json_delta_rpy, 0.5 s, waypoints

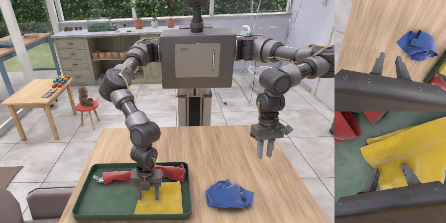R 611 -209 20, 0 -1 -100, -2 100 -1, 57. L 527 240 163, 18 0 -98, 25 -97 5, 28. Base. Camera 1267 -65 756, -88 -7 -48, -6 100 -4

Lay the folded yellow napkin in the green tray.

{"right": {"position": {"x": -6.1, "y": 1.0, "z": 43.8}, "rotation": {"roll": 1.6, "pitch": -1.9, "yaw": 1.5}, "grip": 0.48}, "left": {"position": {"x": 6.8, "y": -7.6, "z": -16.2}, "rotation": {"roll": -0.3, "pitch": 2.2, "yaw": 2.0}}, "base": {"forward": 0.2, "left": 0.0, "turn_left": 0.0}}
